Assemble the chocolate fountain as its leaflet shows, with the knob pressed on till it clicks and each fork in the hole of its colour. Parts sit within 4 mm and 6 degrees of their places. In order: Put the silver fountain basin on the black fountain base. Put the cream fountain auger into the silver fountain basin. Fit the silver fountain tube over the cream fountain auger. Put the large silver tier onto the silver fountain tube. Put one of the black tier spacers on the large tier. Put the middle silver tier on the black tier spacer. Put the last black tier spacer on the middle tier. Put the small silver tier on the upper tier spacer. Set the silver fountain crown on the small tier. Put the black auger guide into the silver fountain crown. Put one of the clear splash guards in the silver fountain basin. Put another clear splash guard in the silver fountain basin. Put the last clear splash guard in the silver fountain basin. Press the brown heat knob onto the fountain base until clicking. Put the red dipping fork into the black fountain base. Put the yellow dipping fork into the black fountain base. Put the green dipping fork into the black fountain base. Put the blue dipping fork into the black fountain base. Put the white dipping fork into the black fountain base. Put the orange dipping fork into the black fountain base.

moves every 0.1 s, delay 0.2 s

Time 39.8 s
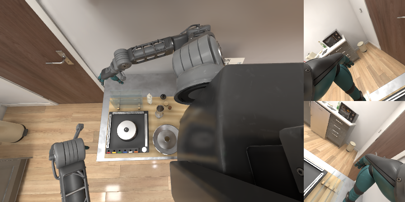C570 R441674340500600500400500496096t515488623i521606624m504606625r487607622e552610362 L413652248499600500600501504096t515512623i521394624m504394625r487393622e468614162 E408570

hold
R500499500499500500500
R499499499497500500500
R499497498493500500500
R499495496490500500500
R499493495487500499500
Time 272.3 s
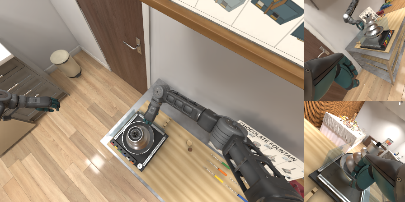C568 R504701297495600493447491415013t515533624i521561625m505561625r487561622e574623265 L360682308501600496406499465014t515468624i521439625m504439625r487439622e371603229 E500568

R515491490502504503500 L536502467485500494500
R514493490502504502500 L538502464484500494500e493491485
R509495493501503502500 L538503463484500494500e494492488
R504498497 L537502464483500493500e496495490
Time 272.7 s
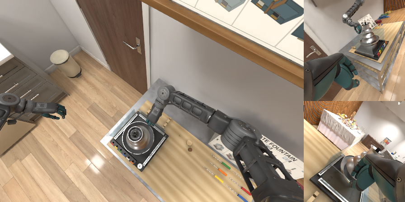C568 R508697294492600495444492418013t515533624i521561625m505561625r487561622e584622263 L372682296507598479406499465014t515468624i521439625m504439625r487439622e368601223 E500568

R502500499500500500500 L537502464482500493500
L536502464482500493500
L535502463483499493500
L535502463483499493500
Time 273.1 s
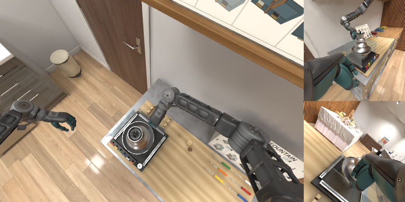C568 R511695292490599497442492419013t515533624i521561625m505561625r487561622e589623261 L389682280515588456406499466014t515468624i521439625m504439625r487439622e366598219 E500568

L534501463482500493500
L533501463482500493500
L532500462482500493500
L530500462482500493500
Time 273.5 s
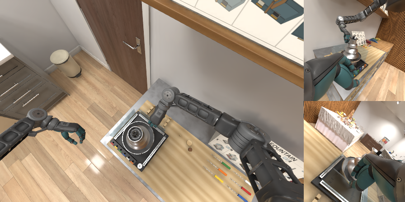C568 R511695292490599497442492419013t515533624i521561625m505561625r487561622e589622261 L405683262524572434406499465014t515468624i521439625m504439625r487439622e366599216 E500568

L528500465483500494500
L523500470485500495500
L518500475487500495500
L512500483491499496500
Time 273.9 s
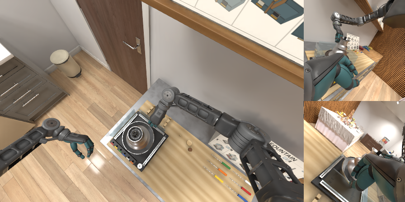C568 R511695292490599497442492419013t515533624i521561625m505561625r487561622e589622261 L418682246530549418406500466014t515468624i521439625m504439625r487439622e367603213 E500568

L508501489494499498500
L503500495497500499500
L501500499
hold
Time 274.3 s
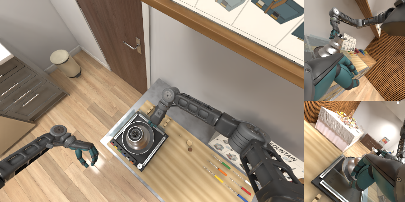C568 R511695292490599497442492419013t515533624i521561625m505561625r487561622e589622261 L424681237532535412406499465014t515468624i521439625m504439625r487439622e369606211 E500568

hold
Rt500499501i500502501m500499500
Rt499490503i499513503m500493494r500496497
Rt499474503i497529503m501482476r502483483
Rt501465500i496537499m501484461r503477463
Rt501465496i495531495m501492460r502484453
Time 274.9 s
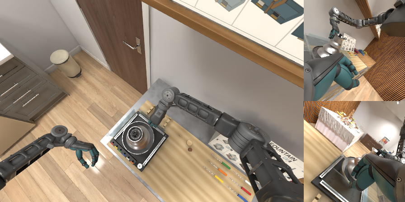C568 R511695292490599497442492419016t515530625i521564626m505559624r487560621e589622261 L425681237532534412406500466014t515468624i521439625m504439625r487439622e369606211 E500568

Rm501499476
Rm501499490r500503481
Rt500496499m500500495r500502493
Rr500501496
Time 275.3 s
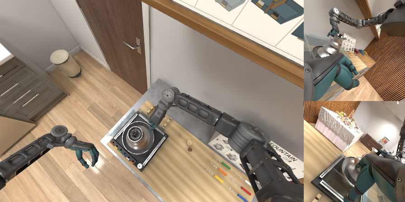C568 R511695292490599497442492419067t515490623i515601625m506543579r490539572e589622261 L425681237532534412406500466014t515468624i521439625m504439625r487439622e369606211 E500568

hold
R502499499501501501500t500517501i500490500m500500499
R506498496501502501500
R513496491502503502500t500515501i500490500
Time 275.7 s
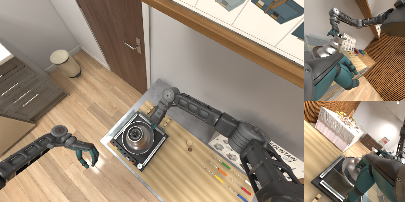C568 R511695292490599497442492419069t515488623i515601625m506544575r490540566e589622261 L425681237532534412406500466014t515468624i521439625m504439625r487439622e369606211 E500568

R521494486503506503500t500512500i500491499
R530495479505508504500t500514500i500489500
R537497474506510505500i500488500
R540504472506511505500t500502500i500498500
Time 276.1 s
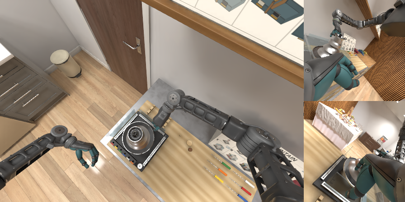C568 R516694289487599501438493422045t515506624i515589625m506543574r490540566e599622256 L425681237532534412406500465014t515468624i521439625m504439625r487439622e369606211 E500568

R540513473506511505500t500506499i500493499m500500498r500500498
R538521474506510505500t500502500i500496500m501500500r500500499
R536526475507510504500r500500501e529484464
R534530476507510504500t500504500i500495500m500500501r500500501e523484468
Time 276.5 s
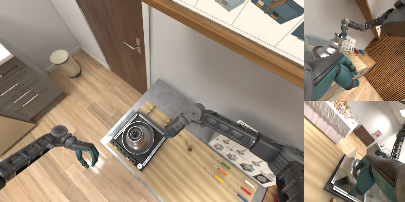C568 R534696276481597514426495433028t515517624i515578625m506543573r490540565e624616234 L425681237532534412406500465014t515468624i521439625m504439625r487439622e369606211 E500568

R533532478507510504500t500499500i500499500
R533534478507510503500t500499500i500501500
R532534479508511503500t500498500
R530534480508511504500
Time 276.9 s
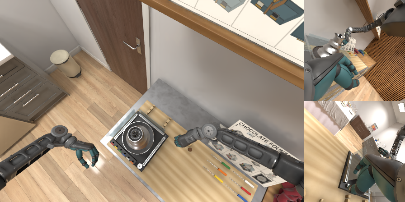C568 R546706266479594526418497443023t515520624i515573625m506543574r490540566e629611222 L423680236532534412406500465014t515468624i521439625m504439625r487439622e368605210 E500568

R530534480508510503500
R528531482508509502500
R524527485507508502500
R518520489506506501500
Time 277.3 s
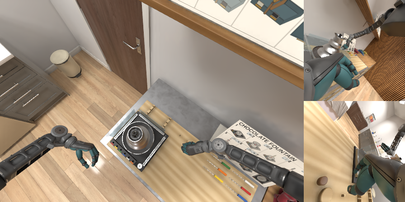C568 R560721258480590540410499456026t515518624i515575625m506543574r490540566e632610210 L423680236532534412406500465014t515468624i521439625m504439625r487439622e368605210 E500568

R512513492504504500500
R507507496502502500500
R503503498501501500500
hold
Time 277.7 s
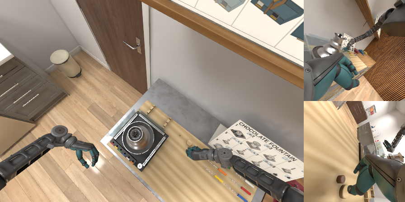C568 R569730252483586548406501465026t515518624i515575625m506543574r490540566e629614199 L423680236532534412406500465014t515468624i521439625m504439625r487439622e368605210 E500568

hold
hold
R500500501
hold
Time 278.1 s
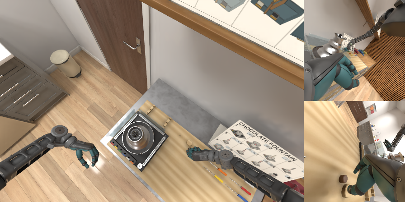C568 R570730252484585549406502466026t515518624i515575625m506543574r490540566e629614198 L423680236532534412406500465014t515468624i521439625m504439625r487439622e368605210 E500568

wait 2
R500504499
R501508499e494508494
R501513499e489513491
R501517498500500499500e486515491
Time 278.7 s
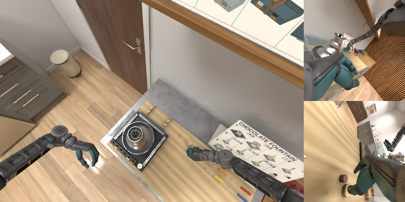C568 R570731252483585549406502465026t515518624i515575625m506543574r490540566e628615198 L423680236532534412406500465014t515468624i521439625m504439625r487439622e368605210 E500568

R501516499e487514493
R501512500e490511496
R501506500e494506498
hold
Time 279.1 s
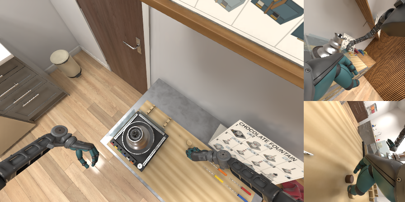C568 R571739252484586549406502465026t515518624i515575625m506543574r490540566e624622195 L425682237532534412406500466014t515468624i521439625m504439625r487439622e369606211 E500568

hold
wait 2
Rt500505500i500495500
hold
Ri500495500
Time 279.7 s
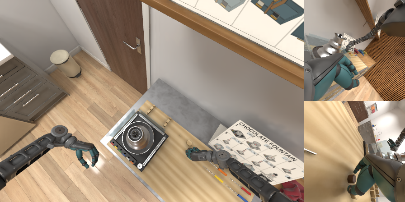C568 R571740252484586549406502465026t515518624i515575625m506543574r490540566e623624195 L425682237532534412406500466014t515468624i521439625m504439625r487439622e369606211 E500568

Rt500504500i500495500
Rt500503500i500495500
Rt500503500i500495500
Rt500503500i500495500
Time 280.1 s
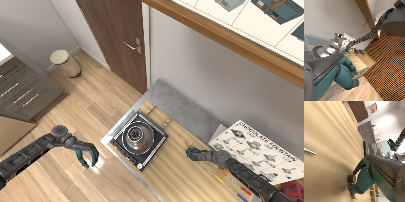C568 R571740252484586549406502465018t515523624i515570625m506543574r490540566e623624195 L425682237532534412406500466014t515468624i521439625m504439625r487439622e369606211 E500568

Rt500503500i500495500
Rt500504500i500495500
Rt500504499i500494498
Rt501516495i502483494m500500498r500500498
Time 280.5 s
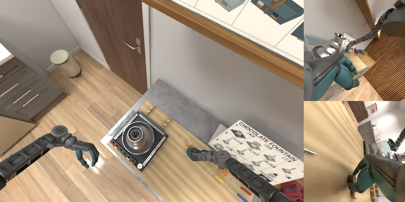C568 R571740252484586549406502465013t515526624i515565626m506543574r490540566e623624195 L425682237532534412406500466014t515468624i521439625m504439625r487439622e369606211 E500568

Rt503527490i505474488m500500497r500500497
Rt503530488i505472487m500500497
Rt503530488i506472487m500500497r500500497
Ri505472488m500500497r500500497
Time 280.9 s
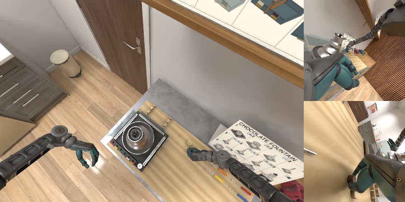C568 R572740252484586549406502465010t516528624i515563625m506543573r490540564e623624195 L425682237532534412406500466014t515468624i521439625m504439625r487439622e369606211 E500568

Rt503529489m500500497
Rm500500497r500500497
hold
R500495500i504471487m500500497r500501497
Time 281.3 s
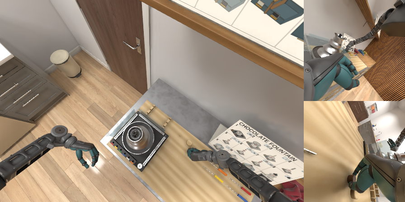C568 R572740252484586549406502465009t516529624i516563625m506544569r490540561e623624195 L425682237532534412406500466014t515468624i521439625m504439625r487439622e369606211 E500568

R499490499
R491487496500501500500m500500497r500501498
R479487492500502500500
R465485486500503500500
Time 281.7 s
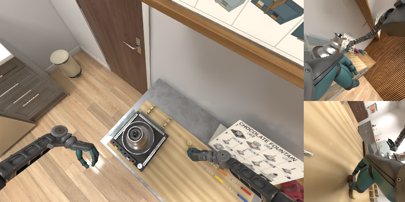C568 R571738252484586549406502466009t516529624i517563625m506544566r490541558e624622194 L425682237532534412406500465014t515468624i521439625m504439625r487439622e369606211 E500568

R459484483500504500500m500501499r500501499e507493503
R467488486500504500500e505495507
R481492493e503498506
R487495495499501500500
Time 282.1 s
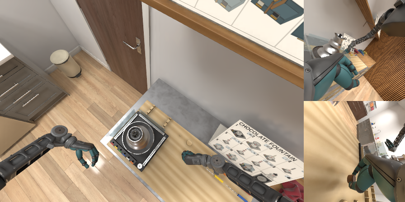C568 R556731246487585550404503471009t515529624i517563625m506544564r490542556e627618195 L425682237532534412406500466014t515468624i521439625m504439625r487439622e369606211 E500568

R488497494
R487496495500501500500
R487496495500501500500e500500507
R489497495500501499500e500501505
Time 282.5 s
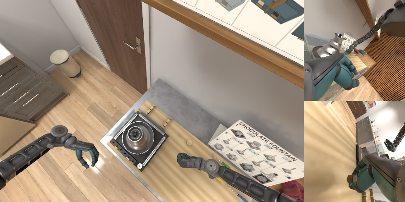C568 R551729244488586550404503473010t515529624i517563625m506545563r490542556e628618197 L425681237532534412406500466014t515468624i521439625m504439625r487439622e369606211 E500568

R487497495500501500500e497503498
R482495493500502500500e489509475
R480494491500503500500e480512457
R481495489500504499500e477512455
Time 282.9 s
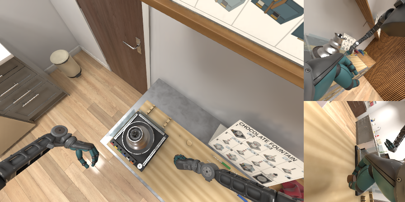C568 R546727242489585551403503474010t515529624i517563625m506545563r490542556e628619199 L425681237532534412406500466014t515468624i521439625m504439625r487439622e369606211 E500568

R480494491500504499500e475510461
R471494488500504499500e465511455
R460494480501506500500t505529489r500501500e451511446
R454495474500507499500e442507444
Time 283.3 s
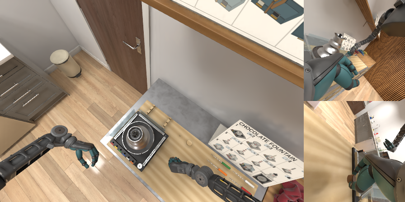C568 R536724238491585551402502479010t515529624i517563625m506545563r490542556e618623182 L425681237532534412406500466014t515468624i521439625m504439625r487439622e369606211 E500568

R454495473500507499500e439501449
R453496476501507499500
R451498478501507500500
R449504487500507500500
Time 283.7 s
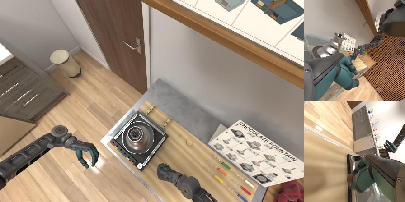C568 R517722228495585552401502487010t517529624i517563625m506545563r490543556e595627159 L425682237532534412406500466014t515468624i521439625m504439625r487439622e369606211 E500568

R450511498500507500500
R455516508500507500500
R465520516500506500500
R479518514500504500500
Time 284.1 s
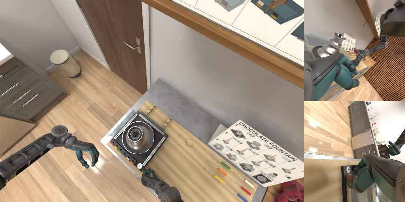C568 R492724222502585553400502499010t517529624i517563625m506545563r490543556e562627151 L425682237532534412406500466014t515468624i521439625m504439625r487439622e369606211 E500568

R492514508e492509512
R499508501e502506507
Re503504504
R501503502
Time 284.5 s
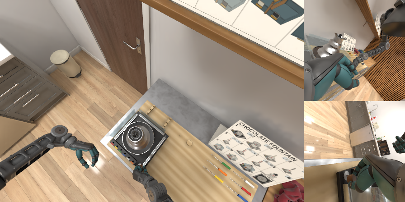C568 R485731227504585553400503504009t516529624i517563625m506545563r490543556e555630155 L425682237532534412406500466014t515468624i521439625m504439625r487439622e369606211 E500568

hold
hold
hold
hold
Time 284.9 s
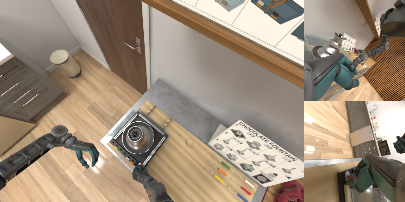C568 R484731227504585553400503504009t516529624i517563625m506545563r490543556e555631156 L425682237532534412406500466014t515468624i521439625m504439625r487439622e369606211 E500568

R501502502499500501500
R500501503497500502500e510506507
R499501503495500504500e517510511
R498500503494499506500
R497500504492499508500
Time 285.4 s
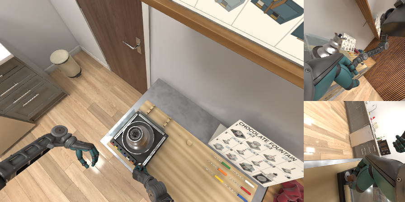C568 R484731227503586550400501504009t516529624i517563625m506545563r490543556e557631156 L425682237532534412406500465014t515468624i521439625m504439625r487439622e369606211 E500568

R496499504490499509500
R497498503490499508500
R498498501492499507500
R498499501494499505500
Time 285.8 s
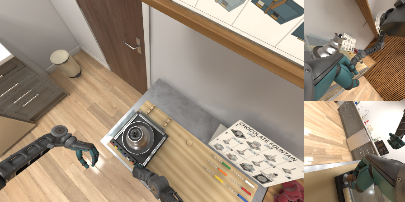C568 R483731228493592539400491504010t517529624i517563625m506545563r490543556e565636163 L425681237532534412406500466014t515468624i521439625m504439625r487439622e369606211 E500568

R499499501497499503500
hold
hold
R500500500499500500500
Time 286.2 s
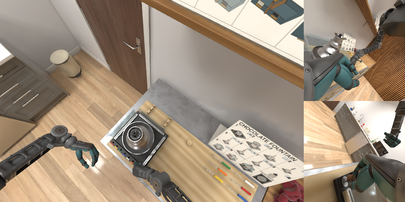C568 R482731228487594533401485504010t517529624i517563625m506545563r490543556e571639168 L425681237532534412406500466014t515468624i521439625m504439625r487439622e369606211 E500568

hold
R500500500
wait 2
R500500499502500499500
R500500499505500498500
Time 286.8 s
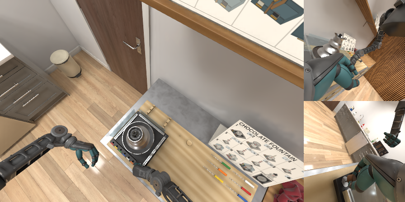C568 R482731228487594532401485504010t517529624i517563625m506545563r490543556e571640169 L425682237532534412406500466014t515468624i521439625m504439625r487439622e369606211 E500568

R500500498508500496500
R501500497510500495500
R500501497511499495500
R500504497510499495500
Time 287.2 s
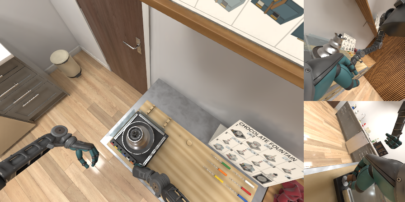C568 R482731228490592538401488503010t517529624i517563625m506545563r490543556e569638166 L425682237532534412406500466014t515468624i521439625m504439625r487439622e369606211 E500568

R500506498506500496500
R500508499
R501509501501500500500
R501509501
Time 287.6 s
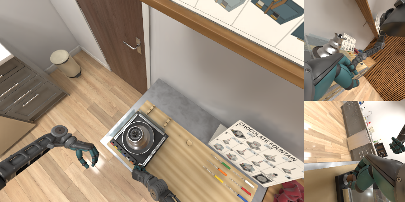C568 R482732227495586550400494501010t517529624i517563625m506545563r490543556e565636162 L425682237532534412406500466014t515468624i521439625m504439625r487439622e369606211 E500568

R501508501
R501508501t501528489
R501509500
R501508501
